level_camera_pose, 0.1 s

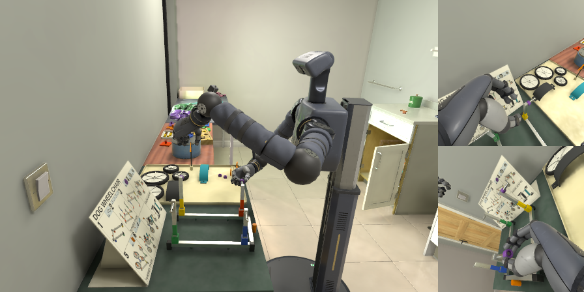R 103 560 1098, -1 -1 -100, -97 26 0, 12, tips 15 32 124, 24 58 125, 6 59 125, -10 43 56, -22 42 51. L -97 336 954, 13 87 48, 97 0 -26, 28, tips 15 -25 125, 24 -69 126, 6 -68 125, -10 -40 66, -21 -39 59. Base. Camera 1523, 0 35 94, 100 -1 0
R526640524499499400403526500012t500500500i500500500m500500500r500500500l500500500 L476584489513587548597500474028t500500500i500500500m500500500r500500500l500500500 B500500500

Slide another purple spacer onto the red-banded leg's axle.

R526640521499499400403526501000t500507498i499497499m501495499 Lr500500499
